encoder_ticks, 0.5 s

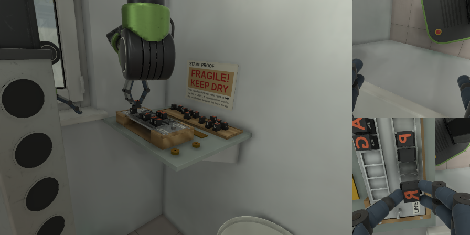R joints -47 -9 113 -35 -91 -113, 350 -12 115, -5 2 -100, -91 42 5, 19, tips 0 -18 146, 12 18 147, -12 18 147. L joints -22 -49 126 0 -97 2, 154 193 52, 32 -11 -94, -88 32 -34, 126, tips 0 75 145, 12 -74 147, -12 -74 147. Torso joints 791. Base. Camera -312 -472 309, 87 37 -31, 41 -91 4
1512,1942,3335,1652,1016,766,19,0,-18,146,12,18,147,-12,18,147,1795,1492,3483,2053,942,2072,126,0,75,145,12,-74,147,-12,-74,147,791,0,0,2048

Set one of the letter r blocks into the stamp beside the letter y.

1512,1939,3276,1650,1063,806,4,0,-13,144,12,13,146,-12,13,146,1795,1492,3483,2053,942,2072,126,0,75,145,12,-74,147,-12,-74,147,791,0,0,2048
